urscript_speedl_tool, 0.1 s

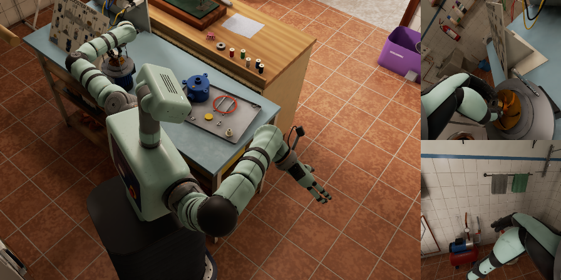R 318 959 599, 68 71 17, 26 -2 -96, 81, tips 13 -10 103, 18 89 104, 3 90 105. L -434 1246 1480, 0 100 0, 92 0 -39, 19, tips 13 -24 104, 20 -55 105, 5 -56 105. Base. Camera 1438, 1 79 62, 100 -1 0

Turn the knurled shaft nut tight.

speedl(in_tool([-0.004, 0.000, -0.004, 0.00, 0.00, 0.00]), a=5) # right
rq_move(0) # right
set_thumb([0.000, 0.000, 0.000]) # right
set_index([0.000, 0.000, 0.000]) # right
set_middle([0.000, 0.000, 0.000]) # right
speedl(in_tool([-0.007, -0.002, -0.003, -0.05, -0.01, 2.03]), a=5) # left
rq_move(251) # left
set_thumb([0.005, -0.035, -0.012]) # left
set_index([-0.003, 0.016, -0.013]) # left
set_middle([0.000, 0.017, -0.013]) # left
set_base([0.000, 0.000, 0.00])
